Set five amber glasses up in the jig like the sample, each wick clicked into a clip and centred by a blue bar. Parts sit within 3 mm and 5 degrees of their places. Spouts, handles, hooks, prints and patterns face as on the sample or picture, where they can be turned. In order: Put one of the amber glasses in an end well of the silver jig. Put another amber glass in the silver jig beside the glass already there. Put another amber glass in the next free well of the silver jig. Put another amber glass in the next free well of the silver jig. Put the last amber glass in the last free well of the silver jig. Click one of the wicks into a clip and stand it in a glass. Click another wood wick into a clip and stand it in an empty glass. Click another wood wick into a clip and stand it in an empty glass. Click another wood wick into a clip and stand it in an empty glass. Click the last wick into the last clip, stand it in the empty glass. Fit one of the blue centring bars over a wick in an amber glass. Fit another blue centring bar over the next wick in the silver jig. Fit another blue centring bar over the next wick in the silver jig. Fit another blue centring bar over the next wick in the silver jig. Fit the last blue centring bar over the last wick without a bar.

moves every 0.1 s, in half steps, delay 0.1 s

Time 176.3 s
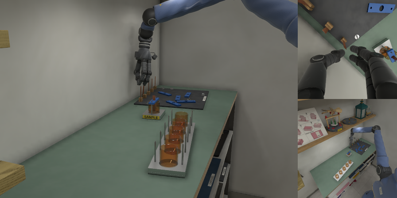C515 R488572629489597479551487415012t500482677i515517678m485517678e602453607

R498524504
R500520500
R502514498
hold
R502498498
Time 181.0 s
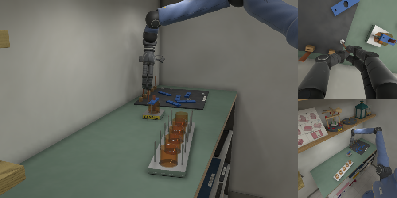C515 R496575619494596472502472404000t500495675i515506677m485504677e609461614

hold
hold
hold
R502498498500498500500
R502502498500496500500
R502506498
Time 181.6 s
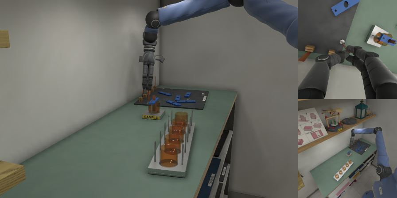C515 R496576619494596471503472404000t500495675i515505677m485504676e609461614

R502506498
R502506498
R502506498
hold
hold
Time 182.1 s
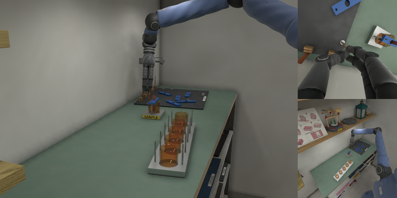C515 R496578619494596471504472404000t500495675i515505677m485504676e608462614

hold
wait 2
R504500498
R504504498
R502508500
R502510500
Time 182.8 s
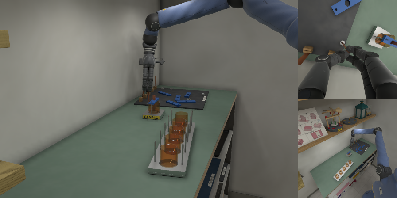C515 R496579619494596471504472404000t500495675i515505677m485504677e608462614

R502514498
R502516498
Rm500488494
R502512498i500486494
R502504496
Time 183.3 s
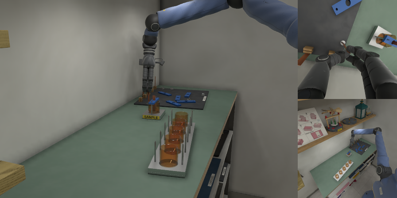C515 R496579619494596471504472404000t500496674i515506677m485504677e607463614

R502492496
R502476496
R504462496
R504460498
R504470498t500516491
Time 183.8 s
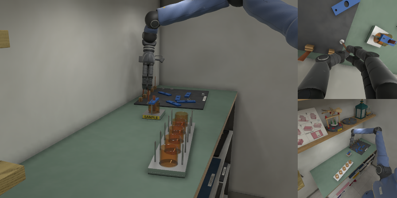C515 R496575619494596471504472404000t500495675i515506677m485504677e608460613

hold
hold
hold
hold
R504494498
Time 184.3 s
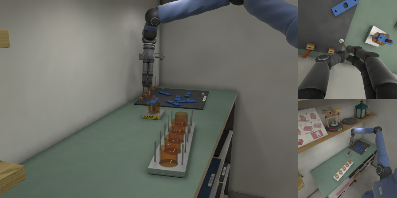C515 R496572619494596471504472404000t500495675i515506677m485504677e609459613

hold
hold
hold
R502504500
R502510500500502500500
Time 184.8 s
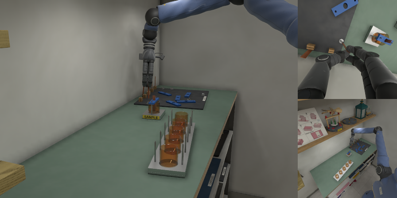C515 R496572619494596471504472404000t500495675i515506677m485504677e609459613

R502512500
R504510498500502500500
R504504498
hold
hold
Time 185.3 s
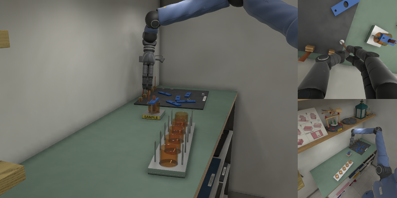C515 R496575619494596471503471404000t500495675i515506677m485504677e609461614

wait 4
R504500500
R504502500500502500500
R502504498
R502506498
R502508498
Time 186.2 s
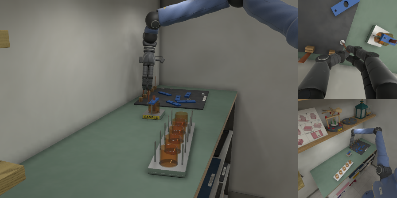C515 R496577619494596471502471404000t500495675i515506677m485504677e609461614

R502506498
hold
hold
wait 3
R502502500
R502508500
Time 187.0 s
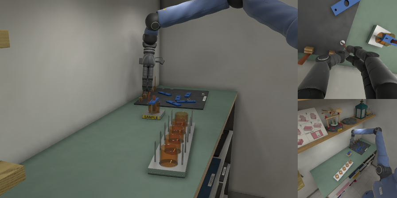C515 R496578619494596471502471404000t500495675i515506677m485504677e609462614

R504512498
R504514498
R502518498t500515492
R502520498
R502520498
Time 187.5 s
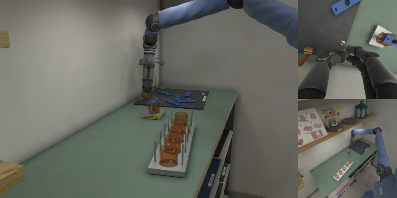C515 R496580620494596471502471404000t500496674i515506677m485504677e608463615

R502518498
R502510498
R502502498
R502492496
R502478496
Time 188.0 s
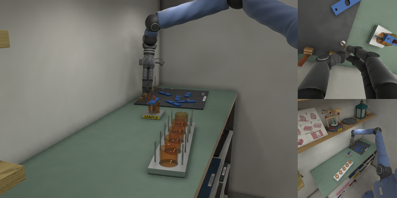C515 R496580620494596471502471404000t500496674i515506677m485504677e608463615

R504466496
R504460496
R504468498
R502480500
R502490500
